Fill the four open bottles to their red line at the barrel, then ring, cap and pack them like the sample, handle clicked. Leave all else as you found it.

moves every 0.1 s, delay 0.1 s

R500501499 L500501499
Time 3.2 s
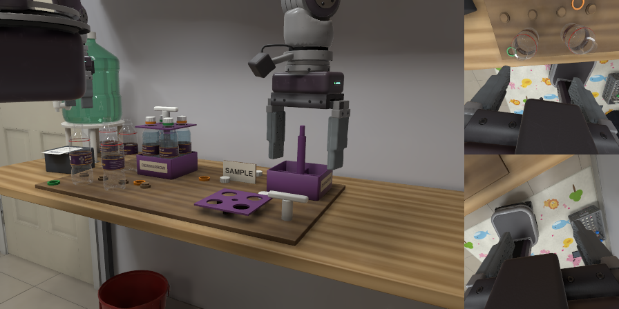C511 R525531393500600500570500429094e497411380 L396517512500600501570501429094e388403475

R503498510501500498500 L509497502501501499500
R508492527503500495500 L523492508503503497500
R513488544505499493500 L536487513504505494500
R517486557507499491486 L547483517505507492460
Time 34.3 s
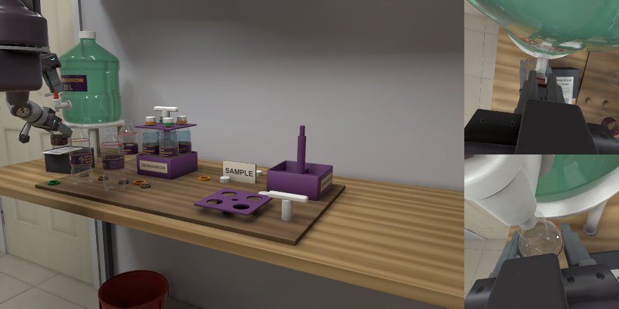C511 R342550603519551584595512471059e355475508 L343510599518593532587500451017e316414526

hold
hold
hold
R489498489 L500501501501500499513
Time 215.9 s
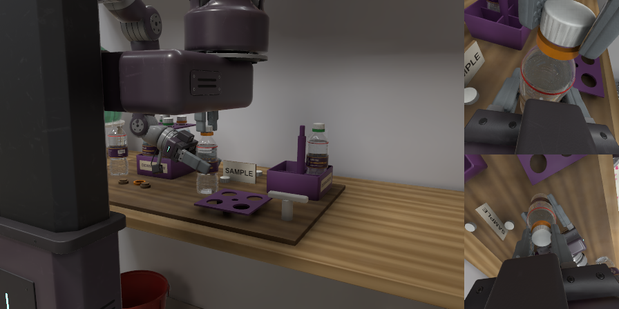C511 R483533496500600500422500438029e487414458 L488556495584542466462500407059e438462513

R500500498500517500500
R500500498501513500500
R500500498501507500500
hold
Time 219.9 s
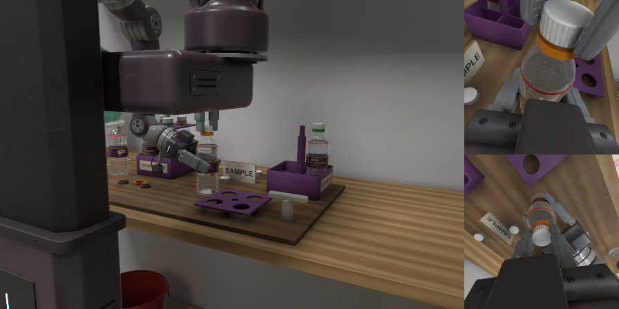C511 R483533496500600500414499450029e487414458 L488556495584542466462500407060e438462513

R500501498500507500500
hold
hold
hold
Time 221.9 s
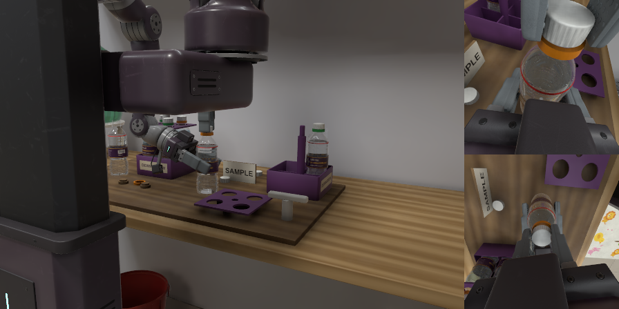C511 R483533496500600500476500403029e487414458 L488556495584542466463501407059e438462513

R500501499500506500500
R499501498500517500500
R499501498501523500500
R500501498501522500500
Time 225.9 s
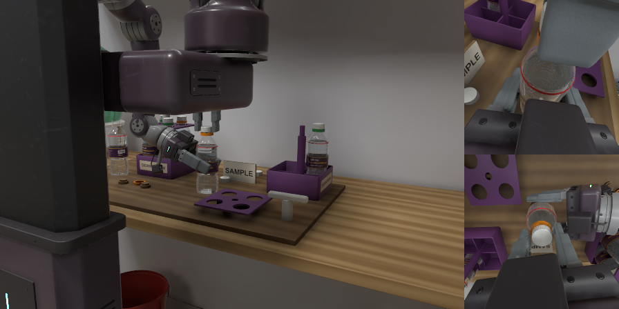C511 R483533496499600500402499521038e487415458 L488556495584542466462501407059e438462513

hold
hold
R500500499500500500491
hold
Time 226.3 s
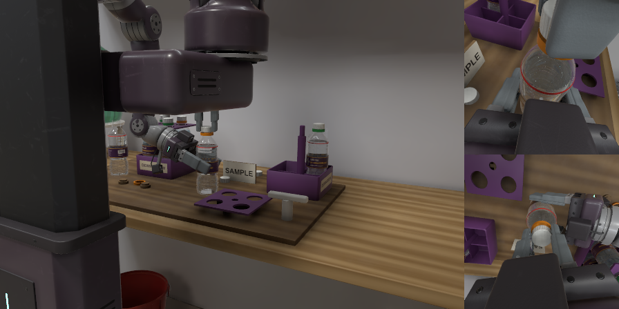C511 R483533496499600500402499518029e487415458 L488556495584542466463500407059e438462513

hold
R500501498501504500500
R500501498501522500500
R500502498500542500500
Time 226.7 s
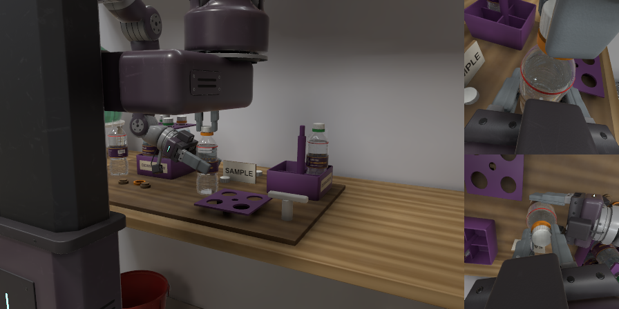C511 R483533496499600500403499525029e487414457 L488556495584542466463500407059e438462513

R500502499500551500500
R500502499500552500500
R500502498500552500500
R500502498500553500500
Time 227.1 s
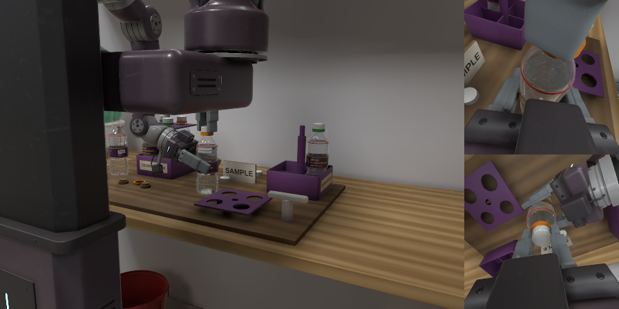C511 R483533496499600500447500585029e487415458 L488556495584542466462500407060e438463513

R500502498500552500500
R500501499500552500500
R500502499500553501500
R500502498500552501500
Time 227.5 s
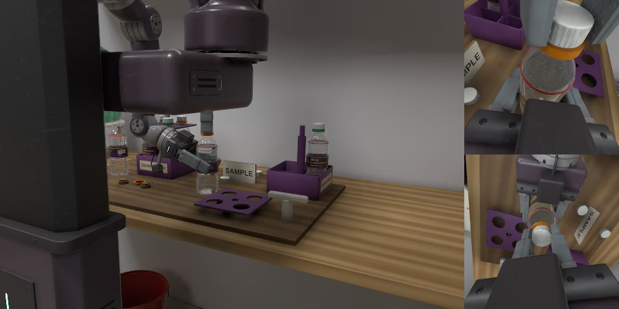C511 R483533496500600500524500597029e487415458 L488556495584542466462500407060e438463513

R500502498500552500500
R500501498500552500500
R500502499500552500500
R500502499500553500500
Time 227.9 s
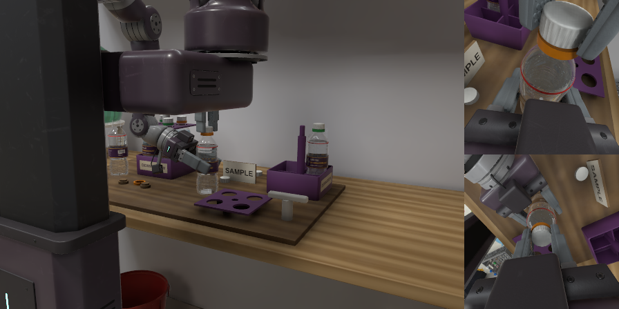C511 R483534496499600500586501551029e487415458 L488556495584542466462501407060e438462513

R500501498501553500500
R500500498500480500500 L500500498
L500500498
hold
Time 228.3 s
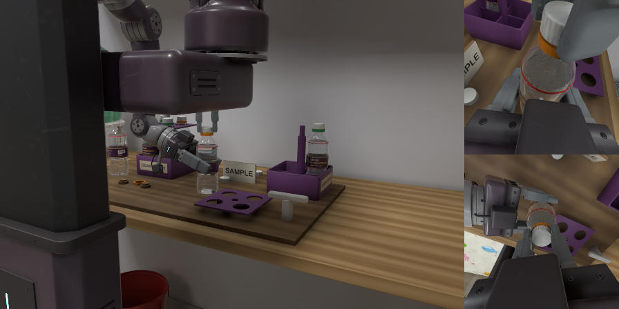C511 R483534496500600499593501537029e487415458 L488556495584542466462500407059e438462513

hold
L500500498501501500497
R500501498500503500500
R500501498500511500500
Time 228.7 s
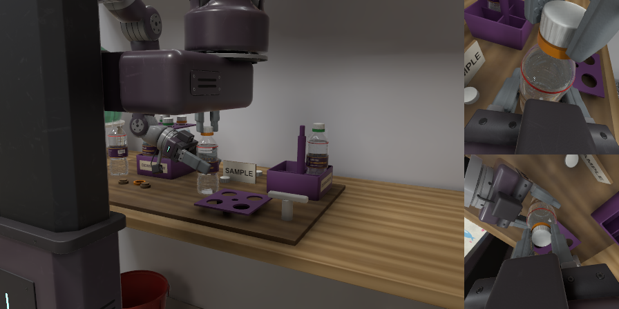C511 R483534496500600500592500539029e487415458 L488556495584543466463500407059e438462513

R500501498500517501500
R499500498500519500500
R499500498500518500500
R499501499500516500500
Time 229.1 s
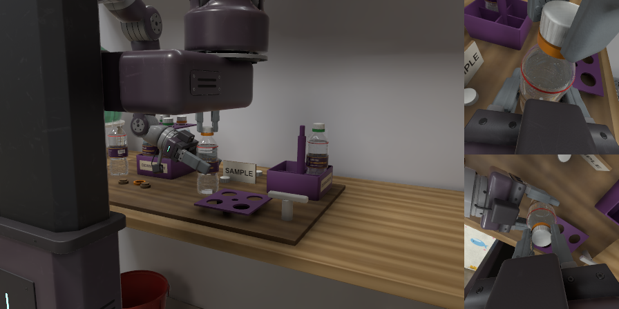C511 R483534496500600500598500517029e487415458 L488556495583543465461500408059e438462513

R500501498500512500500 L500500499500498500500
R500500498501507500500
hold
R500501498500502500500
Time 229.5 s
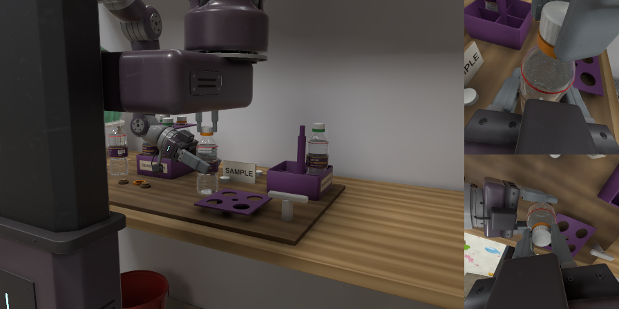C511 R483534496500600500600500505029e487415457 L488556495583542465461501408060e438462513

hold
hold
L500500499500498500520
hold
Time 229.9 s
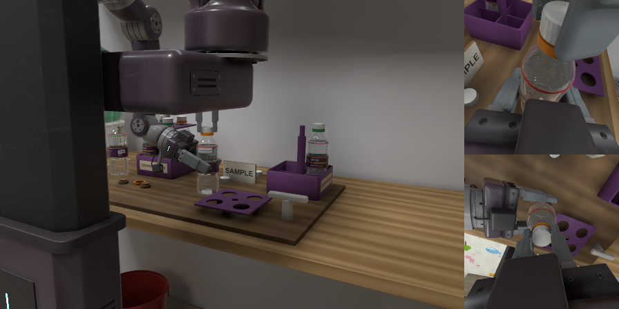C511 R483534496500600500600500505029e487415458 L488556495583543465461500408060e438462513

hold
R500500499
hold
hold
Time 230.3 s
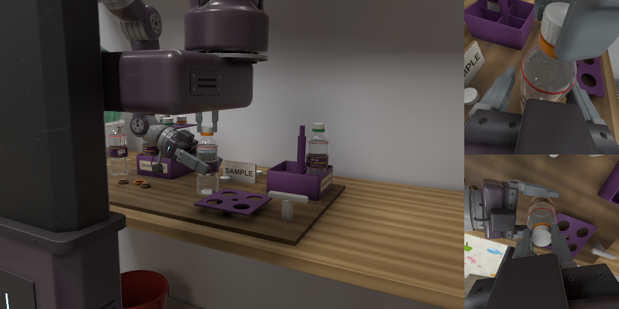C511 R483534496499600500600501503029e487415458 L488556496584542466462500407080e438462513

L491498501
L475493507
R499495498 L465489512
R499486498 L464489513
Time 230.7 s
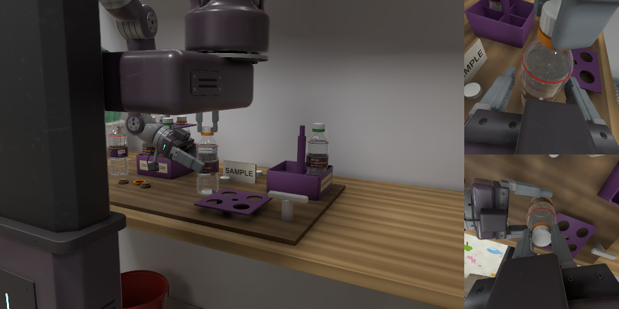C511 R483533496499600499600501503029e487414457 L481554498584543467463500407080e429459516

R503479501500502500500 L473492509
R510477505500506500500 L488497502
R521477511500512500500 L498500499500501500500
R532476520500520500500
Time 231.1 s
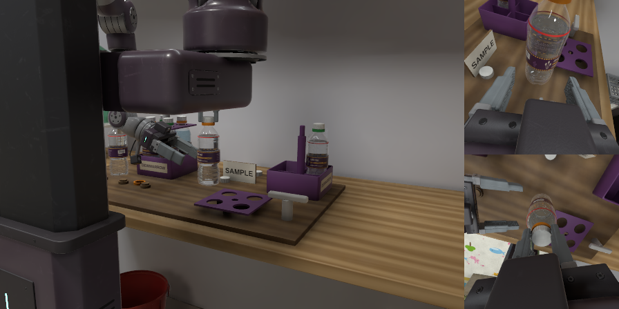C511 R486525498499600500600501497029e490409453 L472551502584543466463500407080e421457517

R539476524500525500500
R543477525501528499500
R546479522501529499500
R549482519500529499500
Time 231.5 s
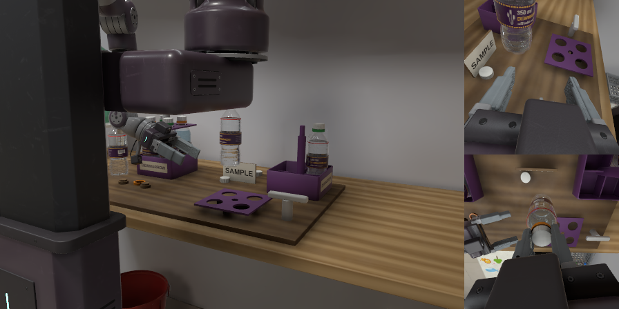C511 R503514509499600500591501459029e500408454 L472551502584542466462500407080e421457517

R551487515500529499500
R548493509501528499500
R545497503501525499500
R544501500500524499500
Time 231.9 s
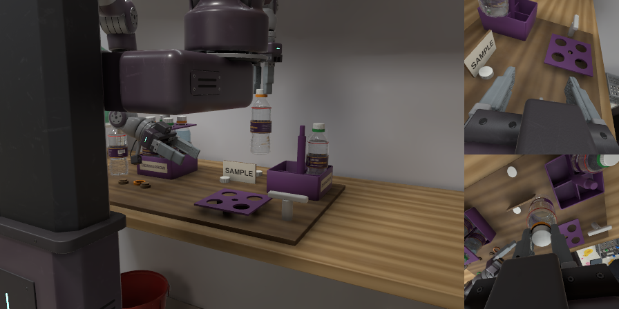C511 R525510515499600500566501425029e510411456 L472551502584543466462500407080e421457517

R541505496500522499500
R536508493500519499500
R526506493500514499500
R511503496
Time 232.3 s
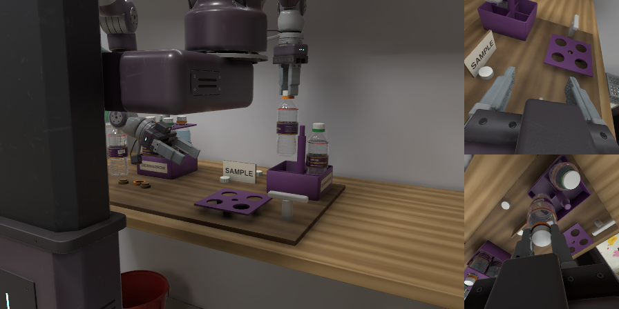C511 R542512514499600500540500408029e518415457 L472551502584543466462500407080e421457517

R501500498501501500500
hold
hold
hold
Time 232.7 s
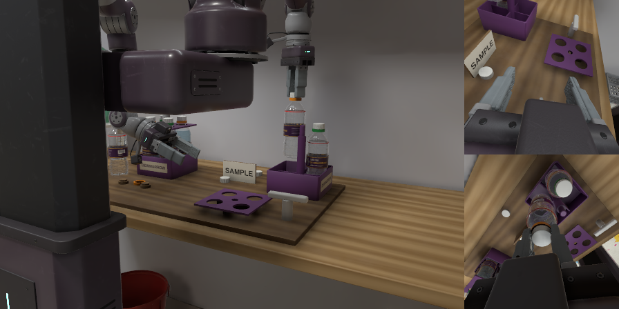C511 R543512514499600500537501407029e519415456 L472551502584542466462500407080e421457517

R500511499
R500523500
R500532500
R499535499
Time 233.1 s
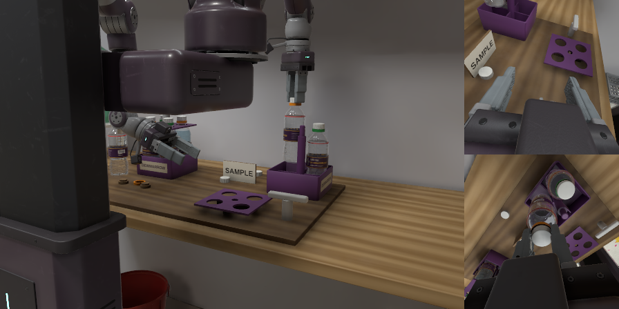C511 R543519515499600500537500407029e520420460 L472551502584543466462500407080e421457517

R499530498
R499522498
R499513498
R499508497500500500510
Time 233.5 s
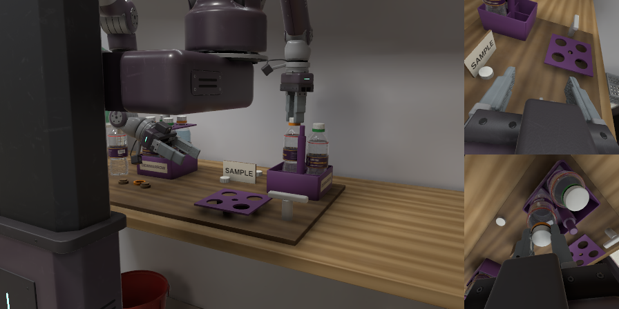C511 R543532515499600500537500407029e522426463 L472551502584543466462500407080e421457517

R499503497500500500508
hold
R500501498
hold
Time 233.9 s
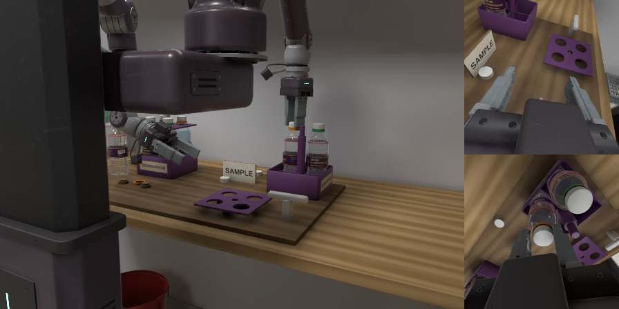C511 R543533515499600500537501407037e522427463 L472551502584542466462500407080e421457517

hold
hold
R497487497500499500500 L500482498
R494477497500497500511 L500463498
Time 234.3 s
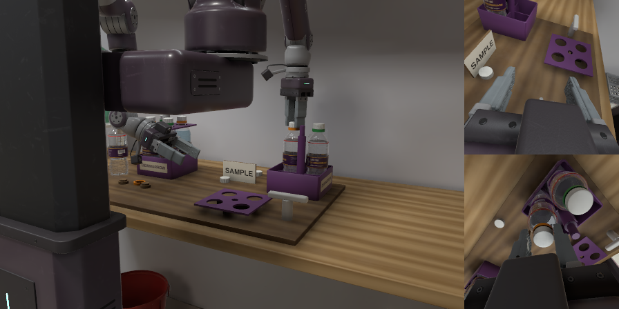C511 R543532515499600500538500407037e521425463 L472550502584542466462500407080e421454517

R486483495501491500500 L499449498
R475496493500483500500 L499440498
R462508492500474499500 L500437498
R451516491500467499500 L500439499
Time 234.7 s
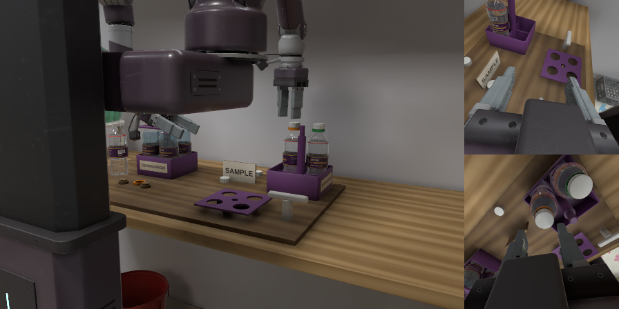C511 R535527513499600500555501416048e515420461 L472527502584543467463500407080e420430509

R445519490500464500500 L500448499
R443519490500462500500 L500460499
R443520490500462500500 L500479498
R443520489500461501500 L500493498
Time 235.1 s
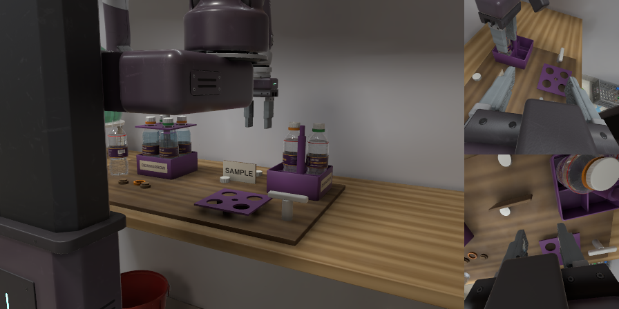C511 R511535510501600500591499458048e502422464 L472507502584543467463501407080e419415500

R443520489500461501500
R442520489500461500500
R452518490500468500500
R475510494500483501500 L499500498
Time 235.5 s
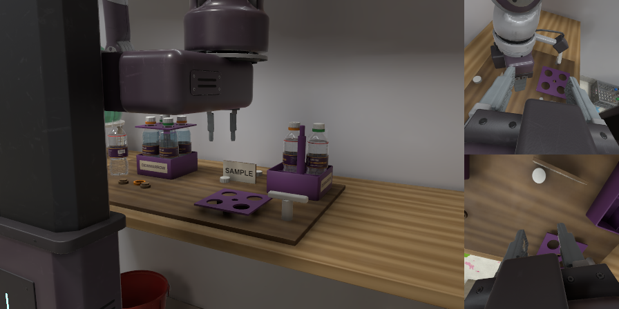C511 R487543506501600500599499515048e488426466 L472506502584543466462500407079e418414500

R510496499500506499500 L503502498
hold
R508498499500505500500
hold
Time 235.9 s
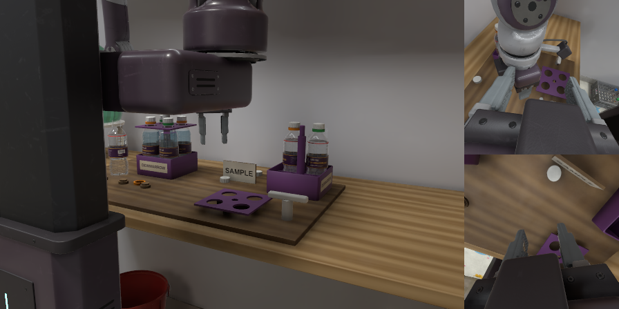C511 R488543506501600500599499515048e489425466 L473506502584543466462500407080e419415500

hold
L486494503
L474487508
L467485509500499500500
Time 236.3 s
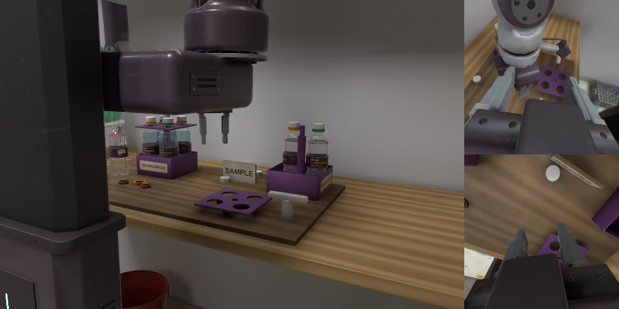C511 R487543506501600500599499514048e489425466 L468504503584543466462500407080e415413499

L463488506500497501500
L457494497500493500500
L452502488500488500500
L450510482500484500500
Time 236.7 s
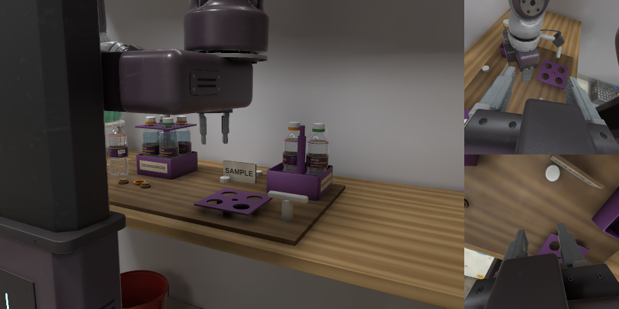C511 R487543506501600500599499514048e489425466 L451500505586543473471500404080e400410495

L449516478500482500500
L452523477500481501500
R497502498500498500500 L455529477500480501500
R483509496500488500500 L459535477499480501500
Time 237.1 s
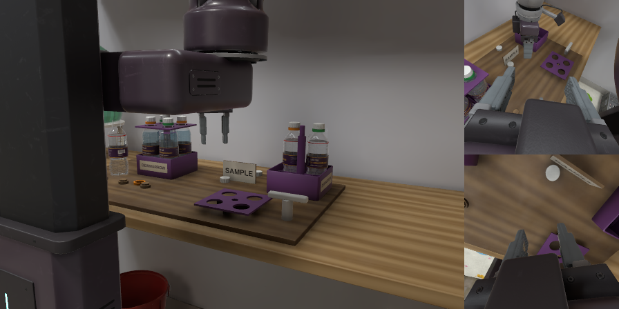C511 R487543506501600500599499515048e489425466 L429508496591542499499501400080e376417486

R466516493500476500500 L462541477499480501500
R451522490500466500500 L468547477500481501500
R445524490500461501500 L473550478500482501500
R451522490500465501500 L479552479499482502500
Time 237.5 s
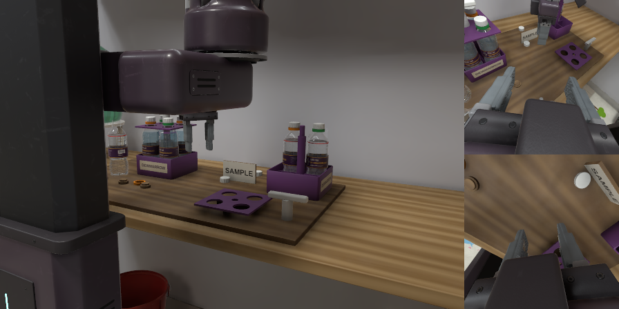C511 R471551503501600500585499552048e476433467 L414526487587541527529501404080e352438468

R462518492500473501500 L484552481499483502500
R480510495501485501500 L489543484499486501500
R494503497 L492533487499490501500
L495520492499494502500
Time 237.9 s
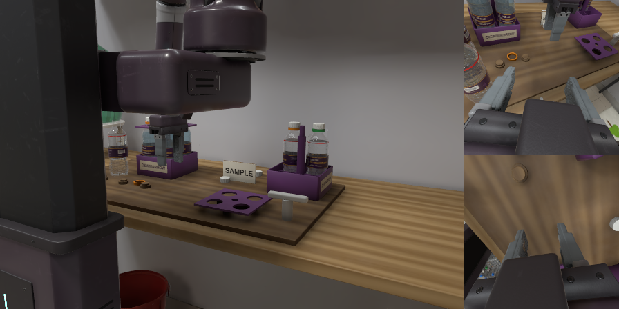C511 R457557501501600500563500577048e469437467 L407546480578541547551500414080e345457449

hold
R500501499
R500501499
B500501500
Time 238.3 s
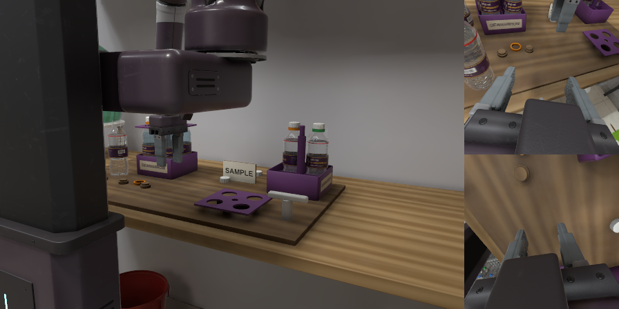C511 R457557501500600500564500577048e469437467 L407549479576542549554500416080e345458447

B498508500
B494521499
B490535499
B488545499
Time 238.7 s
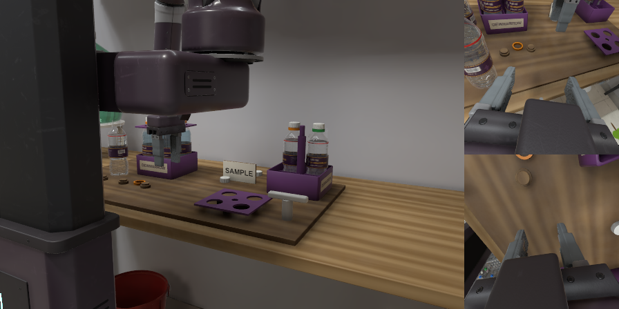C511 R453557502499600500564500577048e460437469 L402549481576543549554501416080e337458450

B487549499
B487548498
B489542498
B492531499
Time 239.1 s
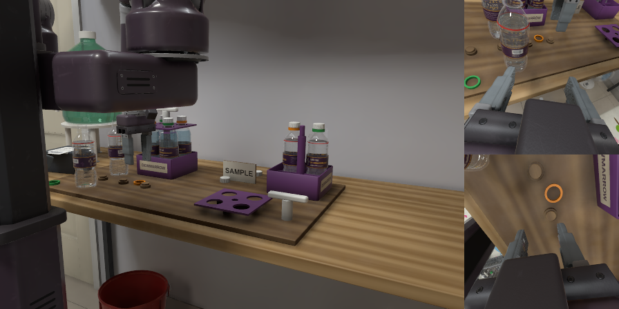C511 R430557508500600500564500577048e440437474 L379549487576543548553500415080e316458456

B495516500
hold
R503500497500500500500
hold
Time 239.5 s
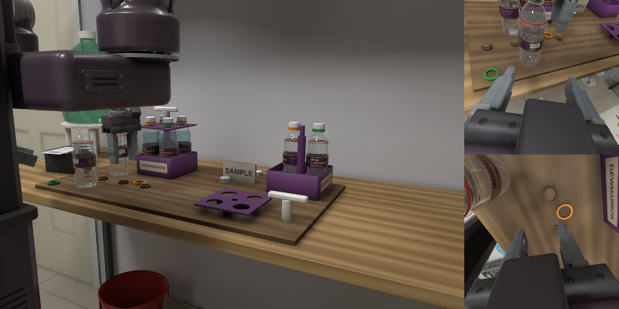C511 R425557510500600500564500577048e436437475 L374549488576543548553500415080e312458456

hold
hold
hold
hold
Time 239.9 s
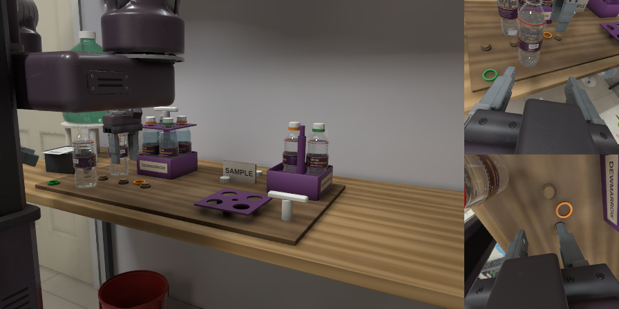C511 R424557510500600500564500577048e436437475 L373549488576543548553500415080e312458456

hold
hold
R501502499
R506510506
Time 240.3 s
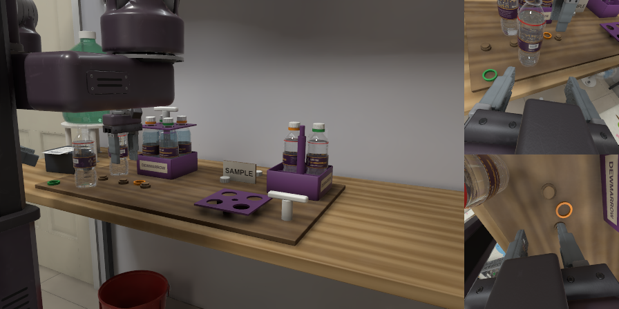C511 R425557510500600500564500577048e436438475 L374549488576543548553500415080e312458456

R511518514
R514523518
R515525517
R511523512 L500501497
